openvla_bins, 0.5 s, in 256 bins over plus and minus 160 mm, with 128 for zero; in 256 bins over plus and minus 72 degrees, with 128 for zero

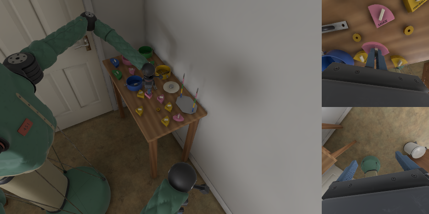R 61 346 755, -2 63 78, 6 78 -63, 110. L -85 -114 1423, -2 63 78, -5 78 -63, 7. Base. Camera 1129, 2 -63 -78

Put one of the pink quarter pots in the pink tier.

128 127 128 128 128 128 255 92 48 184 128 107 102 0 128 128 128
